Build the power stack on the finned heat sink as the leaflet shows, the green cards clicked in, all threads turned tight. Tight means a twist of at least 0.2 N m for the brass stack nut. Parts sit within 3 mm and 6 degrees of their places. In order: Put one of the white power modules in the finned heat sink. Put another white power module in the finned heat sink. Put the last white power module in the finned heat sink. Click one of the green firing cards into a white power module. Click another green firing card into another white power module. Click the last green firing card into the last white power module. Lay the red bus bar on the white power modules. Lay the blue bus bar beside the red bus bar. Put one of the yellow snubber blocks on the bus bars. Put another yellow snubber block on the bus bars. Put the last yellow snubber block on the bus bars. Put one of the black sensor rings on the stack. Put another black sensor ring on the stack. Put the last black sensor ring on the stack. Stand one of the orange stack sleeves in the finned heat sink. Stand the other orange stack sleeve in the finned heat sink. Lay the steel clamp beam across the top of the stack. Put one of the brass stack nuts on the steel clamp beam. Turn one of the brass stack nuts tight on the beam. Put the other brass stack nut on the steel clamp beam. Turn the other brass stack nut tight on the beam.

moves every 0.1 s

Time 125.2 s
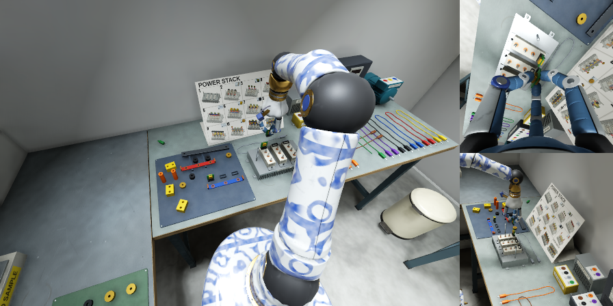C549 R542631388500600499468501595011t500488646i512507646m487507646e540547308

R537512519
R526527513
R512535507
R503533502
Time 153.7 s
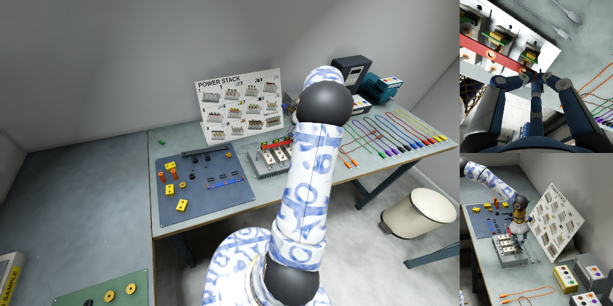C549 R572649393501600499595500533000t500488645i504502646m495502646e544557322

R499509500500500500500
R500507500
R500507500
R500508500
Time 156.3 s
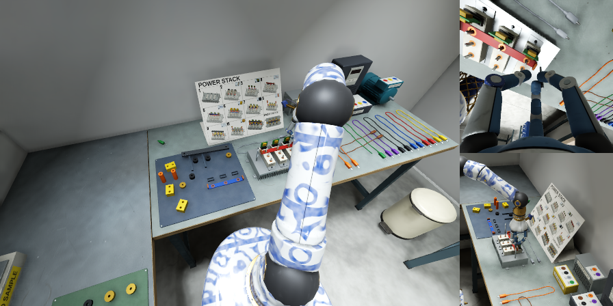C549 R572642393501600499595500533011t500482645i509506646m489505646e543556321

R488457493t500502501i504502500m497502501
R472474483t500502501
R459493476
R454506473
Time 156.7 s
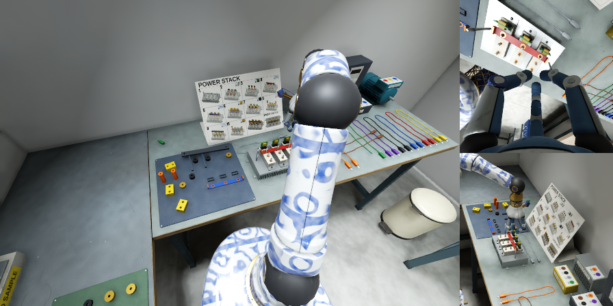C549 R564630389501600500595499533015t500484647i513507646m487507647e538548312

R453513473500501500500
R454515473m500501500
R454515473
R454515474499500501500
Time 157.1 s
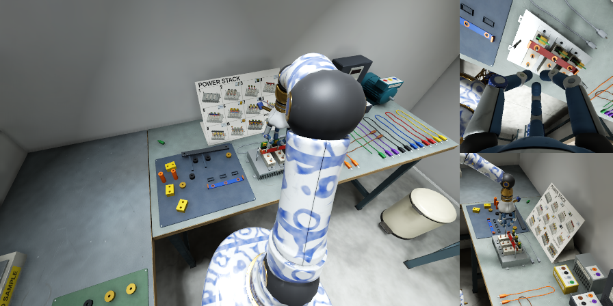C549 R543636376501600500595499532015t500484647i513508646m487508647e531542301

R454516474499501501500
R455517474
R458522476
R463530479500500501500
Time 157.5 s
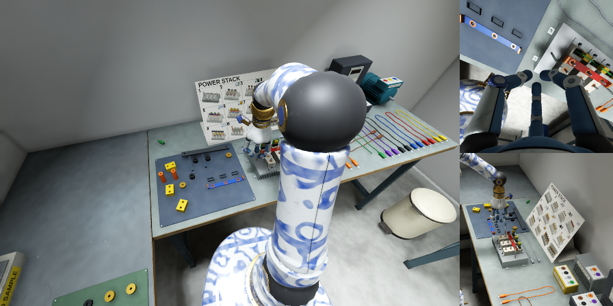C549 R524644365501600500595499531015t500484647i513508646m487508647e527540295

R473538485
R487544492
R497542498
R500532500
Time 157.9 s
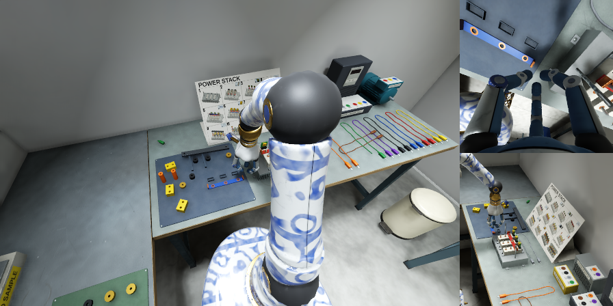C549 R517660361500600500595500531015t500484647i513508646m487508647e524543301

R500519500
hold
R501501500
hold
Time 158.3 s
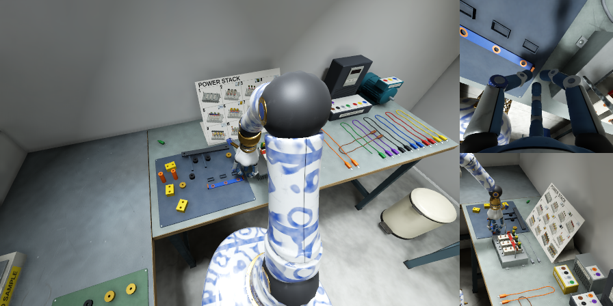C549 R517665361500600500595500531015t500484647i513508646m487508647e523544304

hold
R500500501500501500500
hold
hold
hold
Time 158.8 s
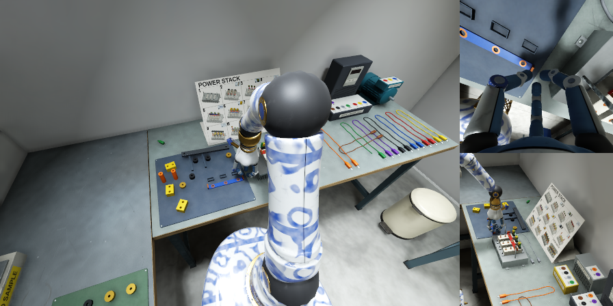C549 R517666361500600500595500530015t500484647i513508646m487508647e523545304

R499504499t500497500i504502500m497502500
R499509498
R499513498t500497500m497501500
R500514499
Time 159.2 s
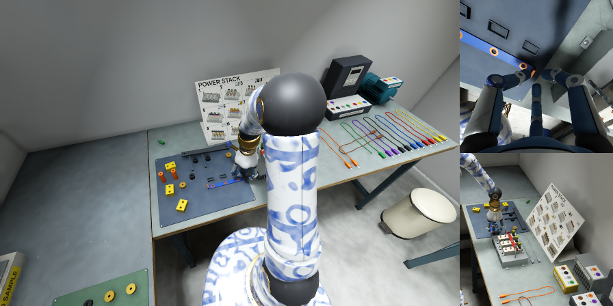C549 R517669361500600500595500530022t500481647i517509646m484510647e523546306

R500512500
R500509500
R500505500
hold
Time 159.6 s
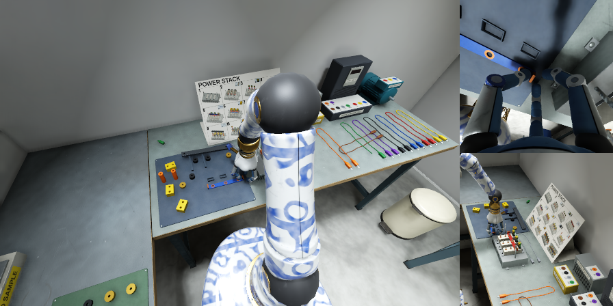C549 R517673361500600500595500530023t500481647i517510646m483509647e522547309

hold
Rt500505500i496498500m505497500
hold
Rt500505500m505497500
Rt500499500i496498500m505497500
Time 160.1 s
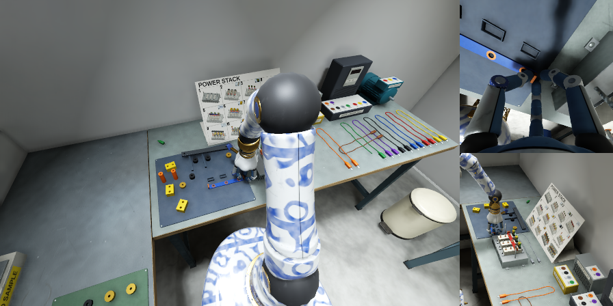C549 R517673361500600500595500530013t500485647i514508646m488507647e522547309

Ri496498500m505497500
Ri496498500m505497499
Ri496498500m506497499
Ri496498500
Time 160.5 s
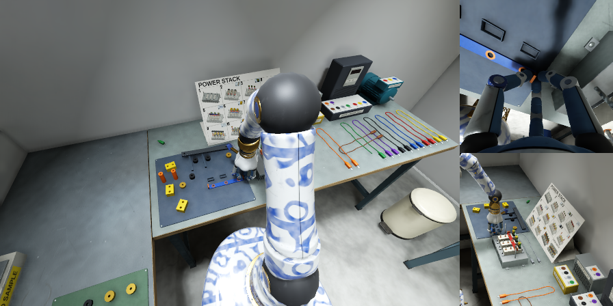C549 R517673361500600500595500530007t500483647i509505647m494504647e522547309

Ri496498500
Ri495497500
Rt500501500i498499499
Rt500515493i482490487m519489487
Rt500528483i468482469m533481469
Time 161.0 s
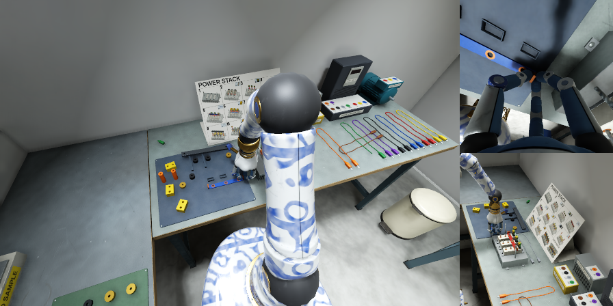C549 R517673361500600500595500530005t500484647i507504647m494503647e522547309

Rt500535474i461478454m540477452
R500496500t500533475i461479456m539478453
R500489500i462479457m539478454
R500478499t500532476
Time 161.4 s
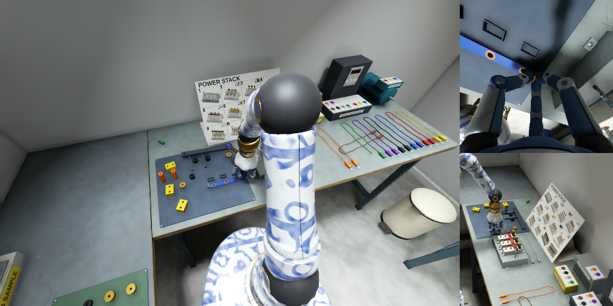C549 R517671361500600500595500530000t500487645i505502645m496502646e522546307

R500468499
R501458500
R502450501
R511451505
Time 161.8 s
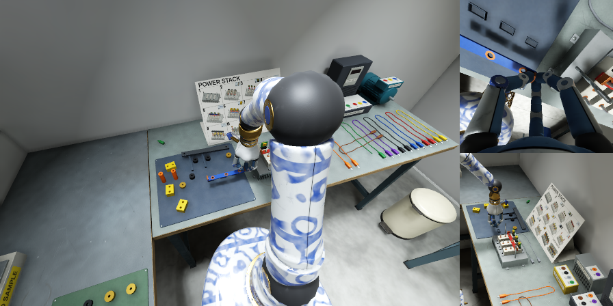C549 R517655361500600500595500530000t500488645i505502645m496502646e525541297

R525459511
R538469518
R545476521500499500500
R547481522
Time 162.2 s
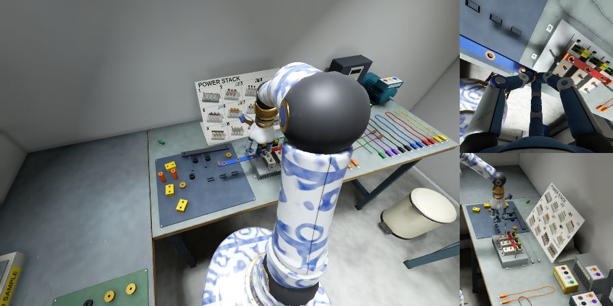C549 R531640367500600500595500531000t500488645i505502645m496502646e529540295

R548484522
R548485523
R548484523
R548484523500499500500
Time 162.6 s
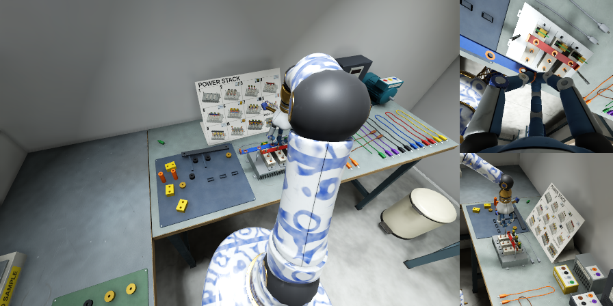C549 R550634377500600500595500531000t500488645i505502645m496502646e533543302

R548486522e519513522
R547494522e521515524
R544506520
R532520515
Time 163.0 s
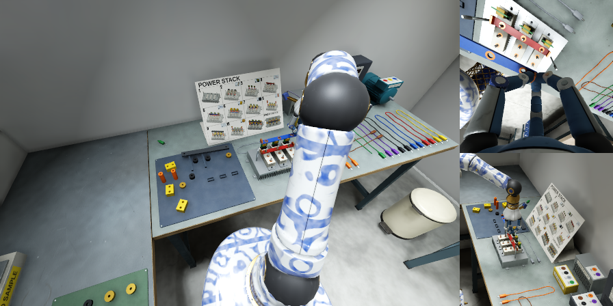C549 R570631386500600499595500532000t500488645i505502645m496502646e541549312

R516532508
R504534502
R499527500
R499516500
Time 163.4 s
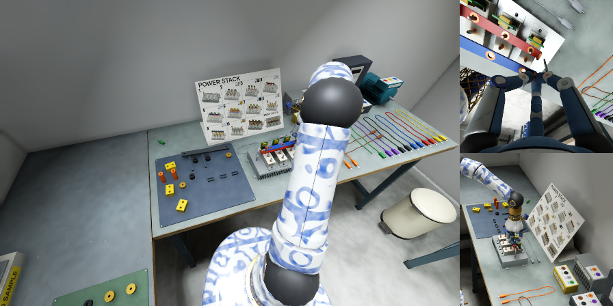C549 R574644388500600500595500532000t500488645i505502645m497502646e544553317

hold
hold
R500500499
hold
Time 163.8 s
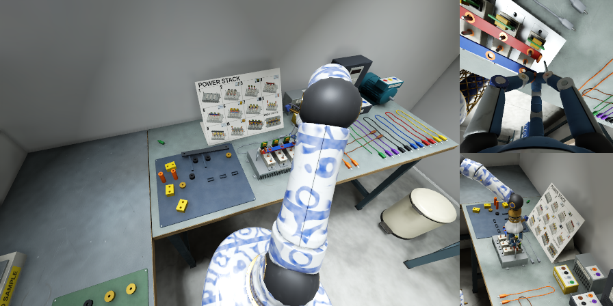C549 R574646388500600500595500532000t500488645i505502645m497502646e543554318

hold
hold
R499507500
R499514500500501500500
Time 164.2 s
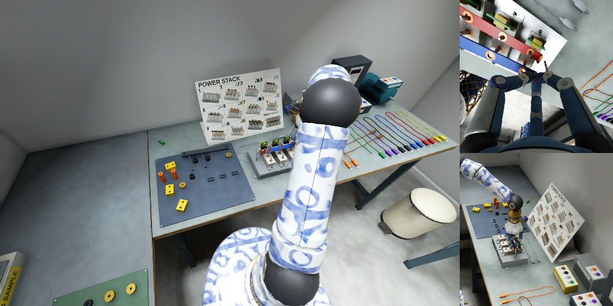C549 R574648388500600500595500532000t500488645i505502645m497502646e544554318

R499514500
R500509500
R500506500
R500507500
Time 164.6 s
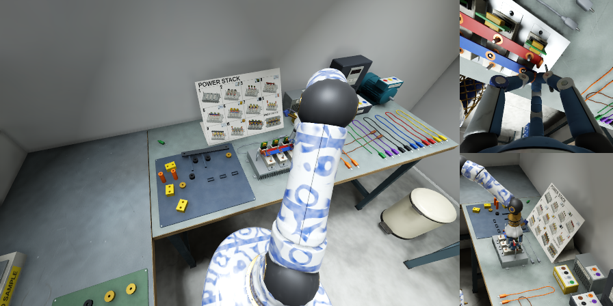C549 R574652388500600500595500531000t500488645i505502645m497502646e544555320

R500508499
R500507499
R500504500
hold
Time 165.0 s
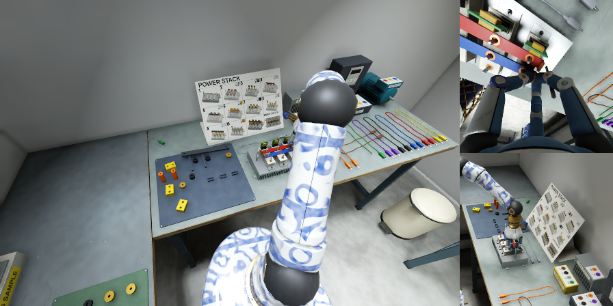C549 R574655388500600500595500531000t500488645i505502645m497502646e544556320

R500500500
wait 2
Rt500517490i477487482m524486481
Rt500501500i499500500m501500500
Rt500499500i501500500m499500500
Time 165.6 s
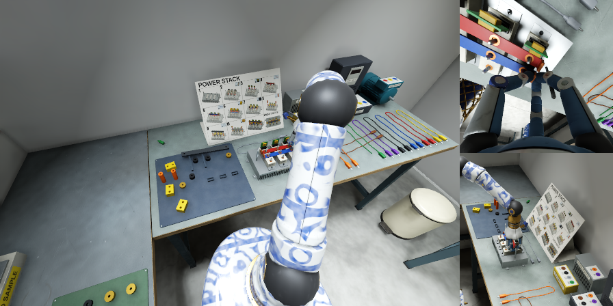C549 R574655388500600500595500531002t500486645i507503646m495503647e544556321

Rt500499499i501501499m499501499
Rt500498499i501500499m499500499
Ri501500499m499500499
Rt500498500
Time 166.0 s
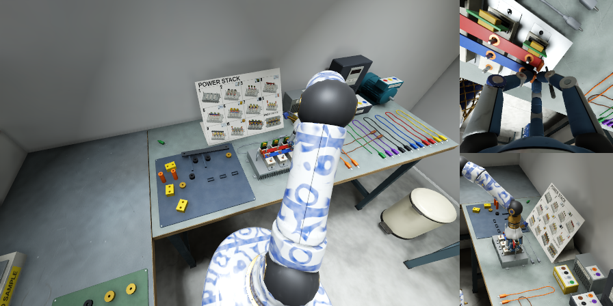C549 R574655388500600500595500531006t500485644i509504645m494504646e544556321

hold
R500495500t500498501
R500486500
R500475500
R500465499i504503501m494503501
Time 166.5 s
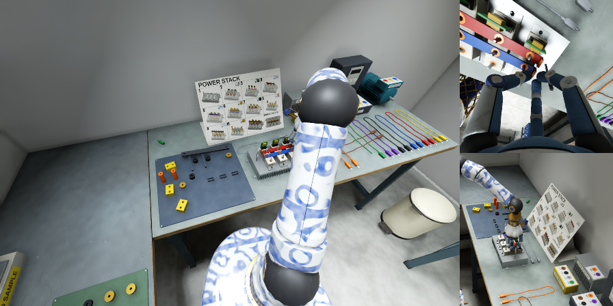C549 R574649388500600500595500531007t500483645i509504645m493504646e544554319

R500469499t500500501m493504501
R500487499500500500500t500501501i504503501
R500500500
R500503501
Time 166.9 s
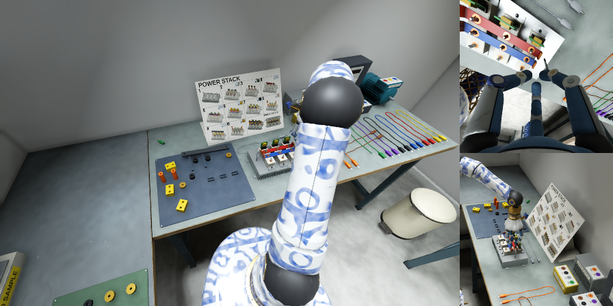C549 R574642388500600500595500531015t500484646i513507646m487508647e543552316

hold
hold
hold
R500490499500499500500t500494500i505504500m495503499
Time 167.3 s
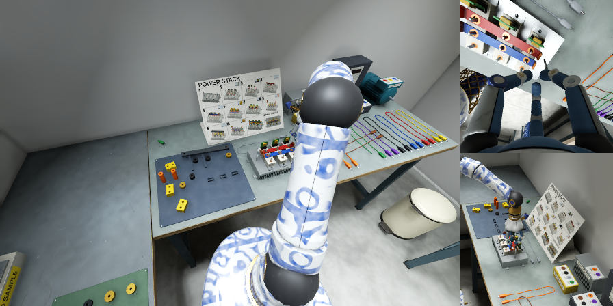C549 R574642388500600500595500531015t500484646i514507646m486508647e543553317

R498479498500498500500t500489500i510506500m490506499
R489471494500496500500t500486500i513508500m487507500
R477472488500494500500
R463484481500492500500
